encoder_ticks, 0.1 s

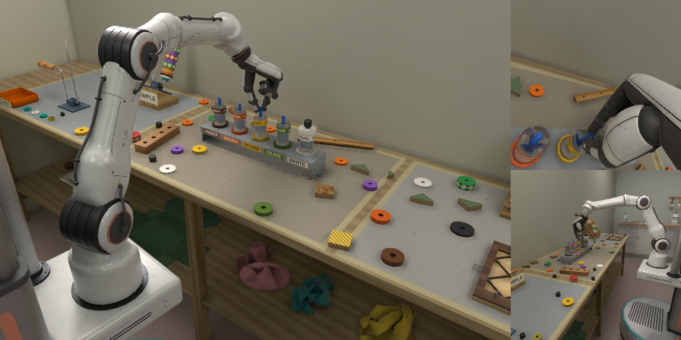R joints -19 22 78 -46 62 36, 745 162 980, 0 -1 -100, 93 -36 1, 0, tips 22 50 176, 23 77 178, 9 65 89, -14 61 79, -31 60 72. Torso joints 375. Base. Camera -250 -747 1518, 63 59 -50, 69 -73 1
1831,2303,2936,1520,2756,2454,0,22,50,176,23,77,178,9,65,89,-14,61,79,-31,60,72,375,0,0,2048

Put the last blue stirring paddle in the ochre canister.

1831,2305,2946,1519,2744,2465,0,23,60,173,25,66,174,9,65,89,-15,60,80,-31,60,72,375,0,0,2048
